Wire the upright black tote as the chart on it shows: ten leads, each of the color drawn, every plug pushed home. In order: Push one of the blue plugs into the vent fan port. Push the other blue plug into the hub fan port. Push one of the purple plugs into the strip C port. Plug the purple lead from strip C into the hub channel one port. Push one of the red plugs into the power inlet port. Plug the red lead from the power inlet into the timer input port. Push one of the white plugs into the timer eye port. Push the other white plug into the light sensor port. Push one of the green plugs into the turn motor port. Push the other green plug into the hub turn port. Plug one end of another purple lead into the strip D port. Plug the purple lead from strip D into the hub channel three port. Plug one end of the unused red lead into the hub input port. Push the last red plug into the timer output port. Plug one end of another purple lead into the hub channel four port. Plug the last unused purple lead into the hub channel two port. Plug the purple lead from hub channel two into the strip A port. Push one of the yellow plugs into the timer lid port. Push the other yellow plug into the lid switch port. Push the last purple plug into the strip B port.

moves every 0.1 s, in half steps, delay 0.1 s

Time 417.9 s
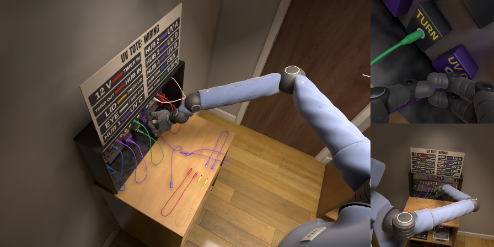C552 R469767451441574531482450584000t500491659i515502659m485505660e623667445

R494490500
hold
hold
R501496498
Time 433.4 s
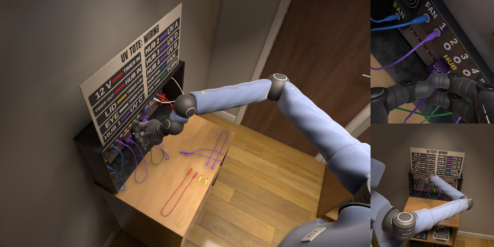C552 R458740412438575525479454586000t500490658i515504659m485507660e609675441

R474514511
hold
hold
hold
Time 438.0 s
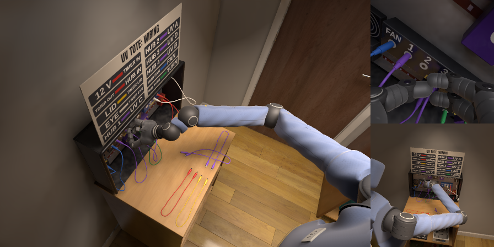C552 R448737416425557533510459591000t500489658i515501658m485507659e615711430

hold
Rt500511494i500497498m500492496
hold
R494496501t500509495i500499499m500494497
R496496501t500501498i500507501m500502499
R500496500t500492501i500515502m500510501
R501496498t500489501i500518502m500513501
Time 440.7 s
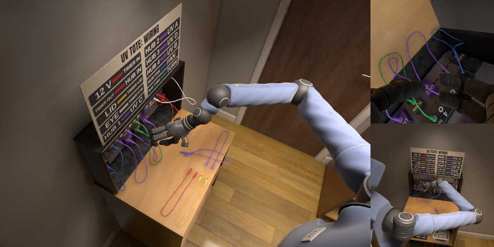C552 R483729398432573493433435464019t500479659i515520660m485520660e639683444

R522508480541434484500
R522508480541434484500e463450507
R524508480541434484500
R524508480539434482500
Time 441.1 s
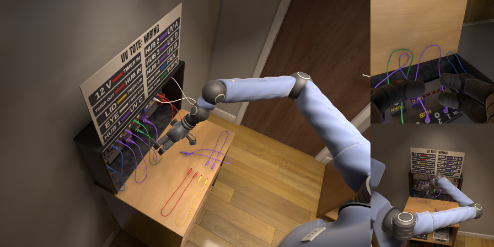C552 R488731394446583487457459419019t500479659i515520660m485520660e633673445

R524508480538436480500
R521508478538434478500
R521508478535434477500
R523508476535434475500
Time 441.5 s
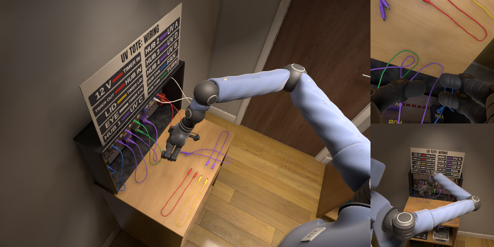C552 R494734391463592490499489401019t500479659i515520660m485520660e621664445

R523508476533434473500e416438484
R525510475532434469500e413408481
R525510475529434468500e408388471
R527510475529434466500e401376459
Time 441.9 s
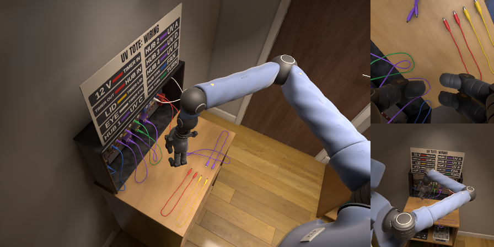C552 R500737386483599499547507412019t500479658i515520660m485520660e604650442

R528512472526436463500e394384446
R532512471523438459500e386390430
R532512471518442458500e384388416
R530514472515450459500e388390404
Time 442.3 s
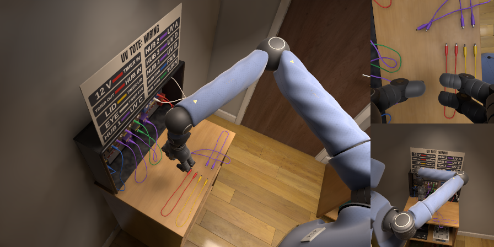C552 R506740381505599515584504446019t500479658i515520660m485520660e582625430

R527512475512460466500e402406405
R521508478508472475500e426430419
R515504486504484484500e454460448
R509500494e483486480
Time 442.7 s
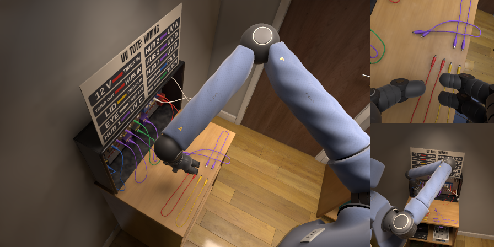C552 R513743377522593528595485474019t500479658i515520660m485520660e562604411

hold
hold
R499498496
R501510498e495502495
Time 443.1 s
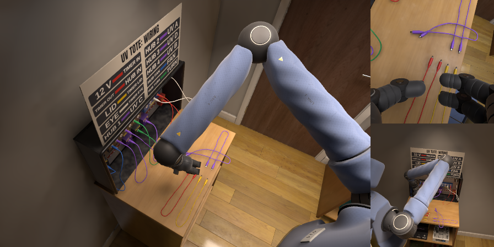C552 R514744377524593529596483477019t500479658i515520660m485520660e560602408

R506530507e489496488
R511558518e486514495
R517586529e491550515
R524606537e497576530
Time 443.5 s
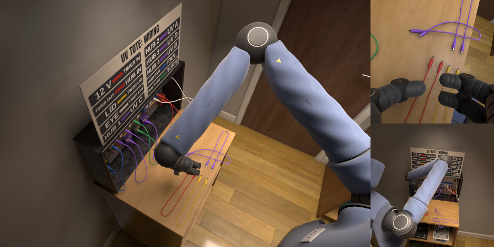C552 R515751379524592529596482476019t500479658i515520660m485520660e557602407

R524610539e499584531
R520592530e506580532
R515562519e509568527
R511534510e512544522
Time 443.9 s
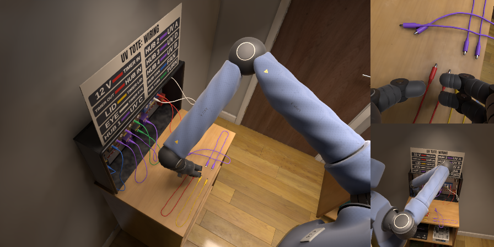C552 R520773387525592529595482476019t500479659i515520660m485520660e557619412

R504512501500500500500
hold
hold
hold
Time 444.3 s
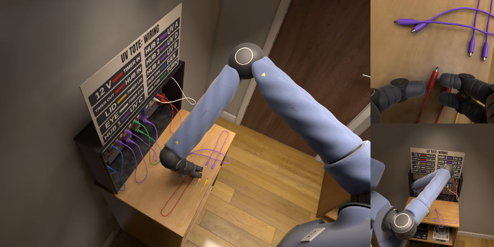C552 R521778388525593529595482476019t500479659i515520660m485520660e558624415

hold
hold
R502496500
hold
hold
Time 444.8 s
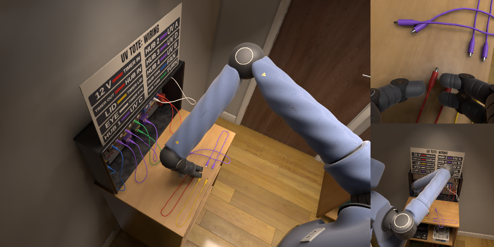C552 R521778388525593529595482476019t500479659i515520660m485520660e558624415

hold
R500500498t500501500i500499500m500499500
R500504498500496502500t500504498i500496498m500496498
R500508498t500502499i500499499m500499499
R501510498t500505498i500496499m500496499
R500508498t500500501i500500501m500499500
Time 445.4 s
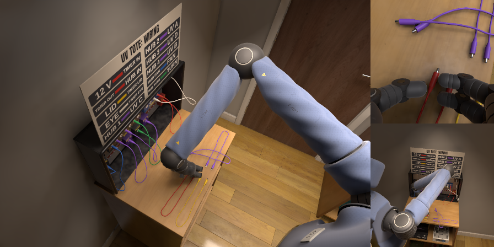C552 R521779389523593529596483478014t500481657i515518659m485518659e558624415

R499508496t500503499i500497499m500497499
R499508496t500498501i500501501m500501501
R501508496t500498501
R500506498
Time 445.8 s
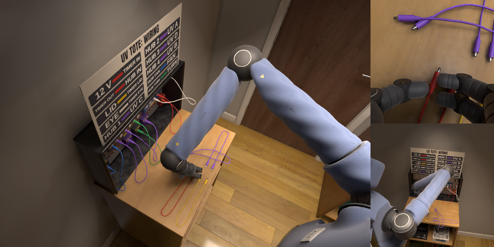C552 R521782389524593529596483478011t500483657i515516659m485516659e558626415

R500508498
R500508498m500501501
R501496498
R501496498m500502502
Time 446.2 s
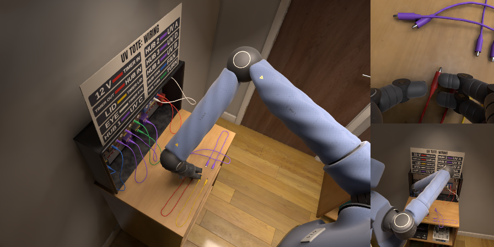C552 R521783389524593529596483478013t500481658i515518660m485517659e557627415

hold
hold
hold
hold
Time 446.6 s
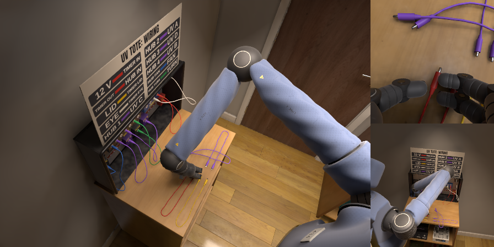C552 R521783389524593529596483478014t500481658i515518660m485518660e558627415

Rt500505500i500495500m500495500
hold
Ri500495500m500495500
Rt500504500i500501500m500495500
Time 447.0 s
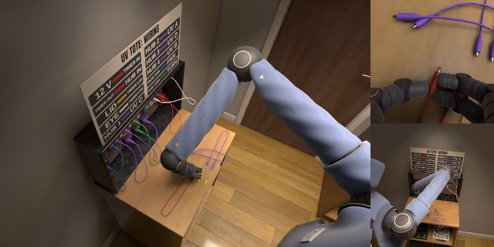C552 R521782389524593529596483478008t500484658i515515660m485515660e558627415

Rm500495500
Rt500498500m500495500
Rm500496500
R500500498502500500500t500502499i500497499m500499500
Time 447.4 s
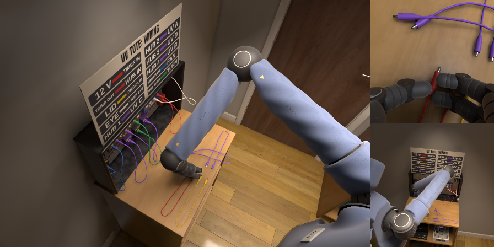C552 R521782389523593529596483478003t500487658i515515660m485510659e558627415

Rt500508496i500494497m500497498
R499498496t500511494i500491496m500495497
hold
Rt500506497i500496499
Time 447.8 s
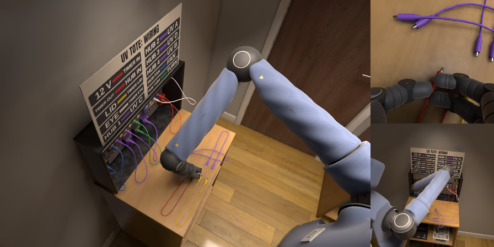C552 R521782389524593530596483478000t500490657i515510658m485508658e557627415

R501498498t500502500i500501502m500498500
Rt500501500
R500500498i500502502m500498501
R500500498t500502499m500498500
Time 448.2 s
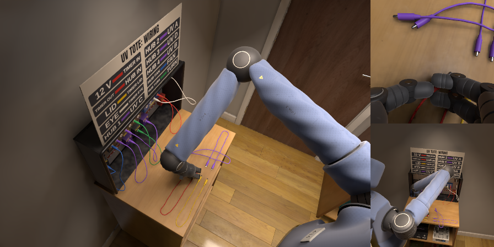C552 R521783388524593530596483478000t500491657i515508658m485508658e557627415

Rm500497500
Rt500503499i500499500
hold
Rt500504498m500496499
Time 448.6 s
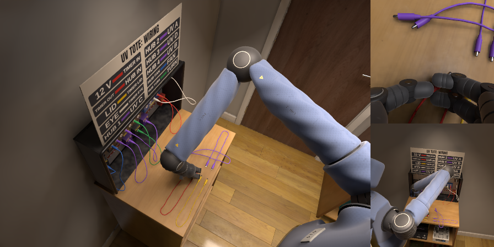C552 R521783388524593530596483478000t500491657i515509659m485508659e557627415

R500498498t500505498i500498499m500495499
Rt500505497
hold
R501500498t500502499i500501501m500497500
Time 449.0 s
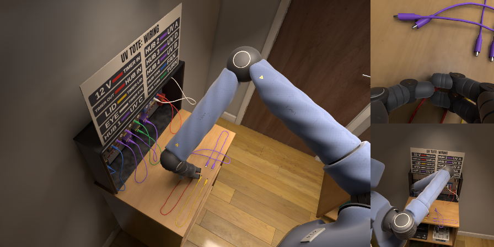C552 R521782388524593530596483478000t500492658i515507658m485508659e557627415

hold
hold
R500492498
R500484498
